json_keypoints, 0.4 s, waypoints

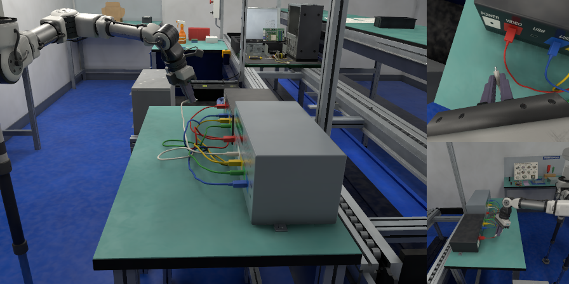R 736 260 82, 33 20 -92, 52 -86 0, 11. Base. Camera 733 -1011 428, 6 93 -37, 100 -6 2
{"arm": {"points": [695.8, 236.0, 193.1, 727.6, 273.3, 82.5, 743.5, 247.0, 82.5]}, "base": [0.0, 0.0, 0.000]}

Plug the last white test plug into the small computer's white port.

{"arm": {"points": [719.7, 312.3, 188.4, 765.6, 326.5, 78.0, 767.6, 306.6, 78.1]}, "base": [0.2, 0.1, 0.000]}
